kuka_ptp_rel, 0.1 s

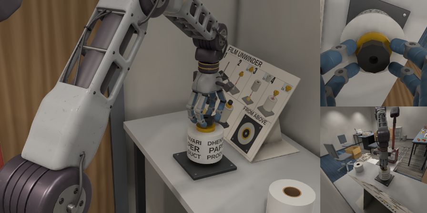R joints -34 38 84 0 58 -165, 818 354 160, 0 0 -100, -95 -32 0, 42, tips 19 -29 147, 18 29 146, -18 29 147, -18 -29 147. Torso joints 368. Base. Camera 251 -612 691, 36 84 -41, 92 -40 0

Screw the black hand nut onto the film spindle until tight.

PTP_REL {A1 0.00, A2 -0.01, A3 0.01, A4 0.01, A5 -0.01, A6 1.50}
GRIP(40.4)
SET_thumb({thumb_x -0.1, thumb_y 2.3, thumb_z 0.5})
SET_middle({middle_x 0.0, middle_y -2.7, middle_z 0.6})
SET_ring({ring_x 0.0, ring_y 2.9, ring_z -0.1})
